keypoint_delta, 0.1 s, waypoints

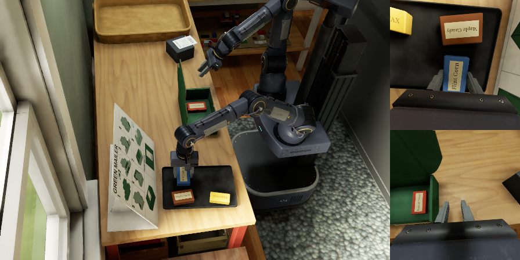R 113 1298 1487, -57 82 -8, -14 0 99, 28. L 40 1384 939, 1 99 -10, -100 0 -6, 54. Base. Camera 2152, 5 76 65, 100 -6 0

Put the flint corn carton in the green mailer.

R500500500 L500487499505500499495501501 B500500500
